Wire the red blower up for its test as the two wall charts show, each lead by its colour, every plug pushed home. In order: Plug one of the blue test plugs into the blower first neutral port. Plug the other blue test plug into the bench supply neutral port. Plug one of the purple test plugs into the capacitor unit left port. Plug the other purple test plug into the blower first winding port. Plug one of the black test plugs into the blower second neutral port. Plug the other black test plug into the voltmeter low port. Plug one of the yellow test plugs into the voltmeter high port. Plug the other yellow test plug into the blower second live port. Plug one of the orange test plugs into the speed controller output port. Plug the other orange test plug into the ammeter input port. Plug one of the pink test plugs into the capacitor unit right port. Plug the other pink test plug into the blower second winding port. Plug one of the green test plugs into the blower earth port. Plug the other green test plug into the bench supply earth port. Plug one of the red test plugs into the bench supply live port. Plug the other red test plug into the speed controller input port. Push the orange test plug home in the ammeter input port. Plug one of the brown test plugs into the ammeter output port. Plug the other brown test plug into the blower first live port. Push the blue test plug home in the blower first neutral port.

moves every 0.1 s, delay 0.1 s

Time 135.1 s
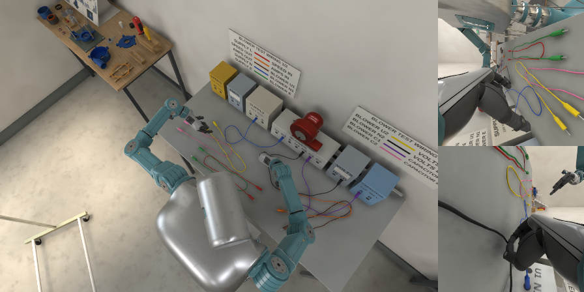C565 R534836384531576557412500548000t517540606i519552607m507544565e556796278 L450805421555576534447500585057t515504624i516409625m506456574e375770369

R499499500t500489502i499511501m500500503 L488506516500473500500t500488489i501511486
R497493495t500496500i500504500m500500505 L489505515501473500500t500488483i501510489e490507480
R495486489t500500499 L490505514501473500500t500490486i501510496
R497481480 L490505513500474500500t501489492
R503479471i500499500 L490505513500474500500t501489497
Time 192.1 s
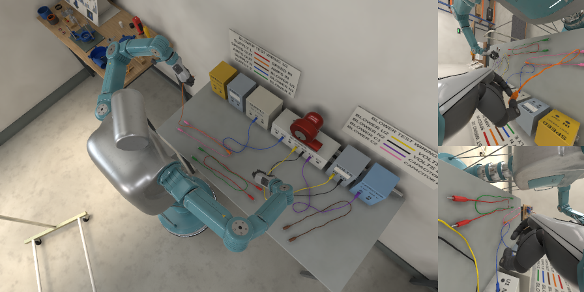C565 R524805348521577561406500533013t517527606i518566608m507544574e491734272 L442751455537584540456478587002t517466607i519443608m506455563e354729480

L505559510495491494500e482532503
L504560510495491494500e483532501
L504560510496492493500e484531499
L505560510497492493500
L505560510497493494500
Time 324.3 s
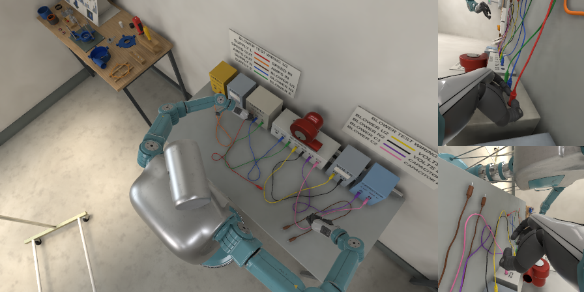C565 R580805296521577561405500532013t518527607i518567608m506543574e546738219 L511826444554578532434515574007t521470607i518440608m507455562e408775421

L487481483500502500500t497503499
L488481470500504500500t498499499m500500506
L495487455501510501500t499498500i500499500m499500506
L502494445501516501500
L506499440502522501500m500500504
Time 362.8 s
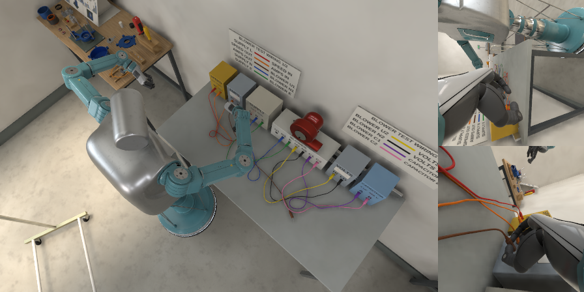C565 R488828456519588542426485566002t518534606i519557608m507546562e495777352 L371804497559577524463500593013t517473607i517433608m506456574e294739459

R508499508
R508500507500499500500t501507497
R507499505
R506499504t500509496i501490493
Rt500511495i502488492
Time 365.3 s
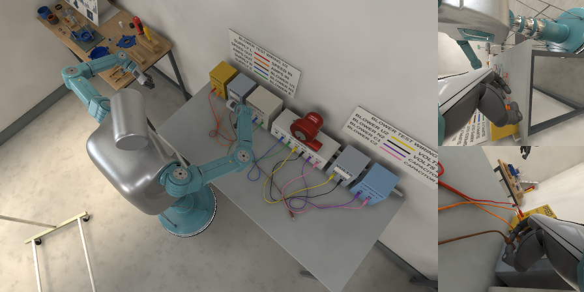C565 R490828457515592536430485569002t517535606i521558608m507546562e494775356 L371804497559577524463500593013t517473607i517433608m506456574e294739459

R506500505500499500500
R504499504t500509497i500489493m500500501
Rt500510496i500488492
R502500502501500499500t501512495i502486491
Rt501514494i502485490
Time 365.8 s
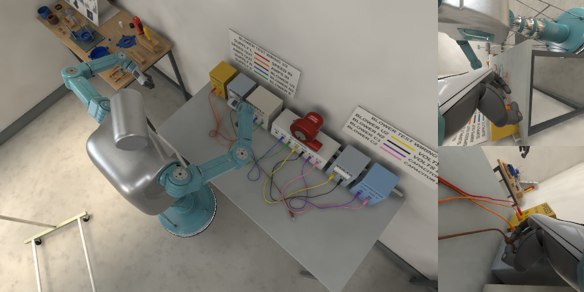C565 R491828460515592536429485569002t519534606i522557607m507546563e493775359 L371804496559577524463500593013t517473607i517433608m506456574e294739459

R500500501t501516492i500485489
Rt502517492i503483487
hold
hold
hold
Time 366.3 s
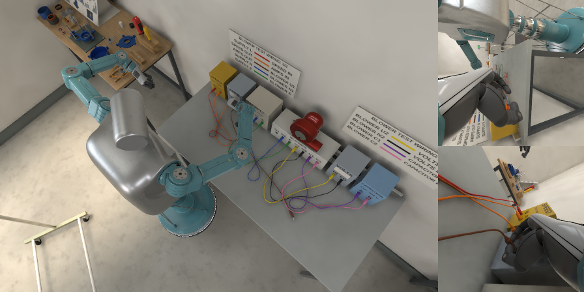C565 R491828460515592536429484569001t518535606i519557608m507546563e493775359 L371804497559577524463500593013t517473607i517433608m506456574e294739459

R502499500504501495500
R502499500509502490500
R501499500512503488500
R501498500512503489500
R502497500510502491500
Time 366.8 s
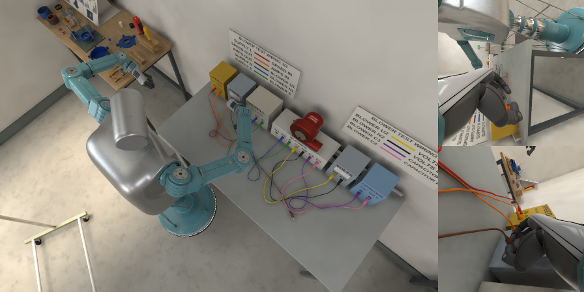C565 R492828460527584547429485569001t518535606i519557608m507546563e495777352 L371804496559577524463500593013t517473607i517433608m506456574e294739459

R502497500507501493500e504499491
R502497500501500500500
R502497500495499506500
hold
hold
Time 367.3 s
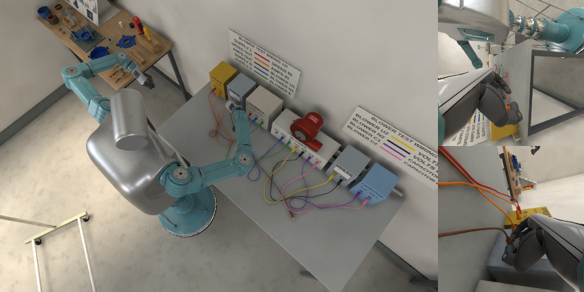C565 R492828460530582549429485568002t518535607i519557608m507546563e496776352 L371804497559577524463500593013t517473607i517433608m506456574e294739459

hold
hold
hold
R506498503499498501500
R509498505498496502500
R512497508
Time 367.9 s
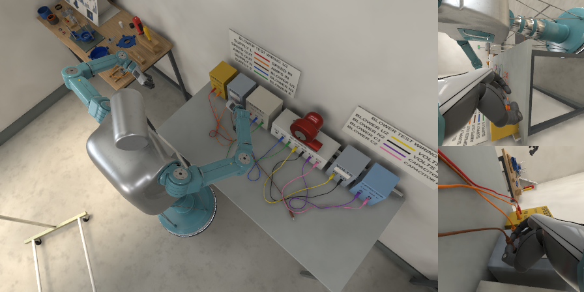C565 R492828460527584548428485568002t518535607i519557608m507546563e495776353 L371804496559577524463500593013t517473607i517433608m506456574e294739459

R513497509
R512497507
Rt500517490i502484490
hold
hold
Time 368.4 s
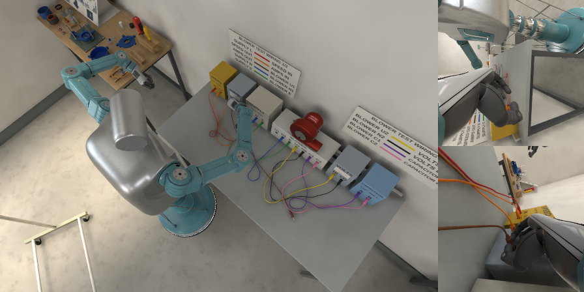C565 R493827462524585547426485566001t520535606i520558608m507546563e493776356 L371804496559577524463500593013t517473607i517433608m506456574e294739459

R503499501500500500500t500509496i501491496
R499500499t499500500i500499500
R498500499t500499500i500501500
Rt500498501
Rt500497501i499502499
R499499499i500502499
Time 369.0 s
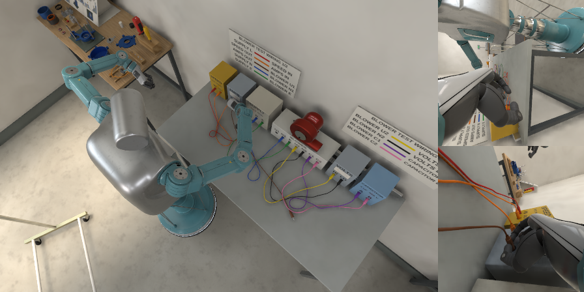C565 R493827462525585547426485566004t520533606i520559608m507546563e494776355 L371804497559577524463500593013t517473607i517433608m506456574e295739459

R497493495t499493500i499508499m500499504
R496485490t498494501i499507500m500498507e512489488
R498479480t498497499i498505500m500498507
R502479469500502500500m500499507
R510486456500507500500t499501499i499500500
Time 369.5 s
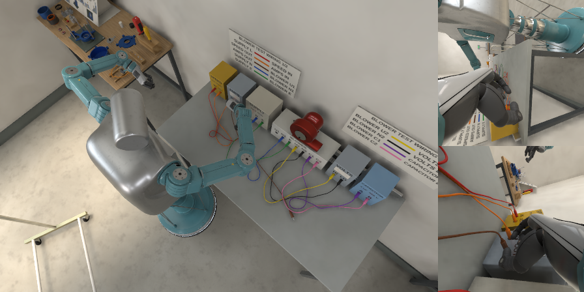C565 R492821455525585547426485566013t518527607i518567607m507543570e498772350 L371804497559577524463500593013t517473607i517433608m506456574e294739459

R517494448499512499500m500500503
R521498445499516499500m500500502
R521500445500518499500
R522500445500520498500
R522501445499522498500
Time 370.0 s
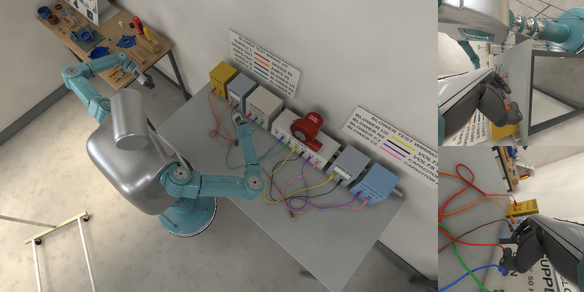C565 R503818428538584539445487583013t517527606i517567607m507543574e506769323 L371804497559577524463500593013t517473607i517433608m506456574e294739459

R523500445499524498500
R523500445499525498500
R523500445498525498500
R523501446498526498500
R522501446498527497500
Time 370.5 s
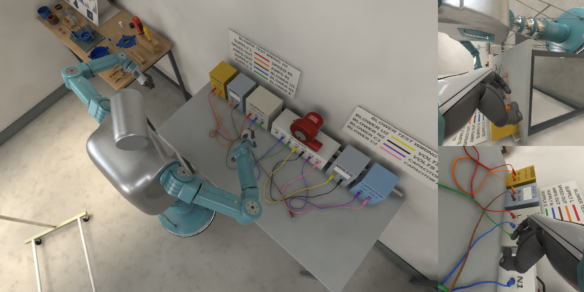C565 R518818395555583514490490599013t517527606i517567607m507543574e500767294 L371804497559577524463500593013t517473607i517433608m506456574e294739459

R522501446497527497500
R522501446497527498500
R522501446497527499500
R522501446497527499500
R522500445497527499500
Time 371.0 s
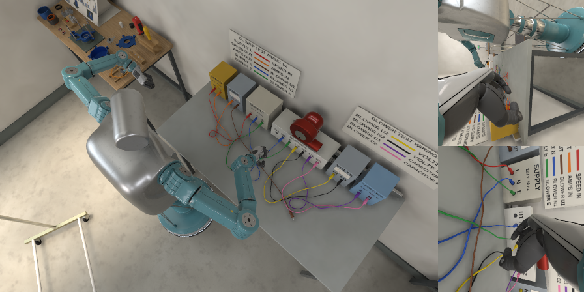C565 R529818369557581486533494594013t517527606i517567607m507543574e497760284 L371804497559577524463500593013t517473607i517433608m506456574e294739459

R523501444497527499500
R523501444497526499500
R523501445496525500500
R523500444496524500500
R523500444497523500500
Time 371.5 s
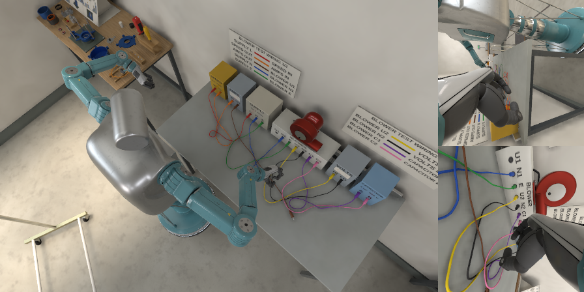C565 R541818339545579457572497570013t517527606i517567607m507543574e495750277 L371804497559577524463500593013t517473607i517433608m506456574e294739459

R522501444498521500500
R521505447498518501500
R519509452498515501500
R515515462498512500500
R511519471499508500500
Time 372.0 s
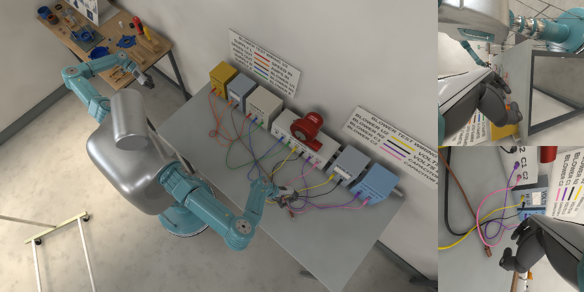C565 R553821311527577442591500542013t517527606i517567607m507543574e493742274 L371804497559577524463500593013t517473607i517433608m506456574e294739459

R508518481500504500500
R505514487500502500500
R502508493
hold
hold
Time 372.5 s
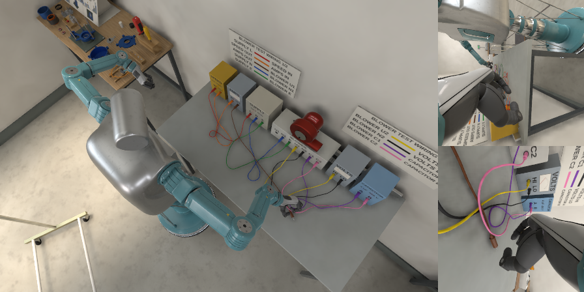C565 R556828304523577440593500536013t517527606i517567607m507543574e493744274 L371804497559577524463500593013t517473607i517433608m506456574e294739459

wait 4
R500499501
hold
hold
hold
R501510499
R502519497
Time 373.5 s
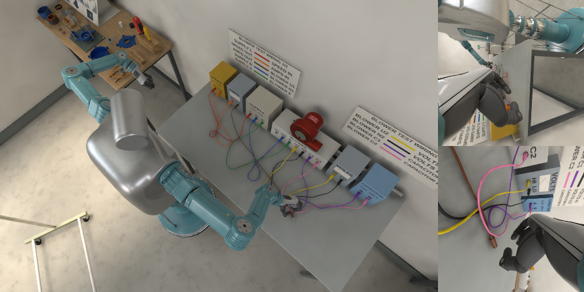C565 R556827304523577440593500537013t517527606i517567607m507543574e493744274 L371804497559577524463500593013t517473607i517433608m506456574e294739459

R502523497
R501522498
R500518500
R500513500
hold
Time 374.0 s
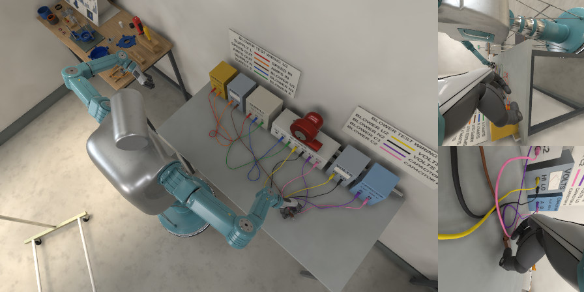C565 R556838303523577440593500536013t517527606i517567607m507543574e494752276 L371804497559577524463500593013t517473607i517433608m506456574e294739459

hold
Ri500500501
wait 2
Rt500505500i500496501
hold
Ri500495500
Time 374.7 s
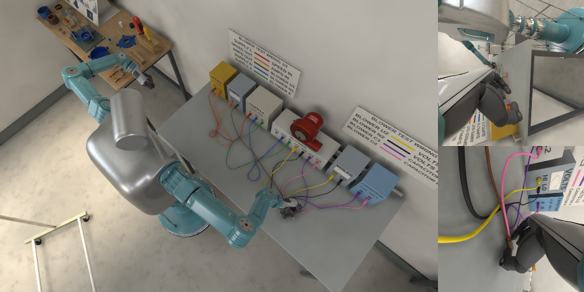C565 R557839303524577440593499537011t517528606i517566607m507543574e494752276 L371804497559577524463500593013t517473607i517433608m506456574e294739459

R499503499499500501500i500499500
Rt500501500
Rt500501500
Rt500502500
Rt500503500
